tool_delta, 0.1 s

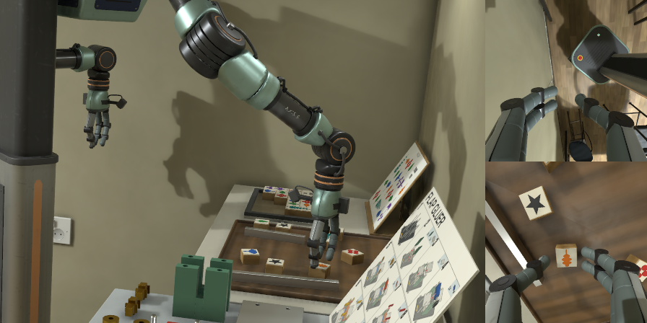R 204 514 1500, -1 100 0, 41 0 91, 46, tips 0 -32 145, 12 31 147, -12 31 147. L -377 441 2118, 0 100 0, -25 0 -97, 25, tips 0 22 145, 12 -21 146, -12 -21 146. Base. Camera 560, 2 21 98, 100 -9 0

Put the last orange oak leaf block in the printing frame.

R500500513500499500491t500505500i500495500m500495500 L500500500500500500501t500501499i500500500m500500500 B500500500
